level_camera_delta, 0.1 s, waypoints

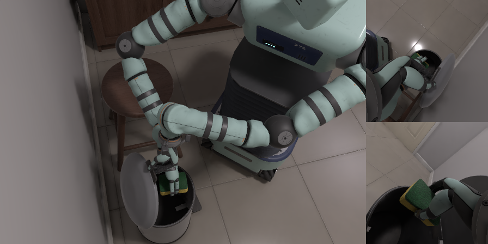R 7 1056 375, 3 98 -17, 14 -17 -97, 50, tips 12 9 104, 18 71 105, 3 72 105. L -53 892 360, -71 63 -31, -68 -73 8, 4, tips 13 -27 105, 18 -46 106, 3 -42 105. Camera 1483, 3 86 51, 100 -4 0

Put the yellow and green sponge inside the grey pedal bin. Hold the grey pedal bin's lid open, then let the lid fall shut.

R500500500500500500486t500504500i500497500m500499500 L500500499499500502496t499492497i500504499m500500500
